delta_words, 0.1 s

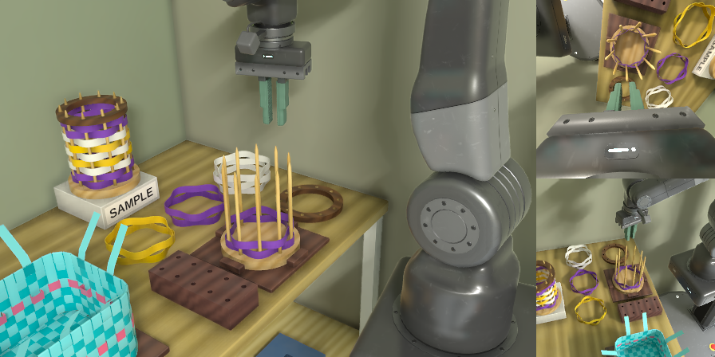R -3 375 915, -1 100 0, -95 -1 32, 13. Camera 613, -2 47 88, 100 4 0

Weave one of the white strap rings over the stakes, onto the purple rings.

R left 28 down 19 away 44 ccw 6 open 7
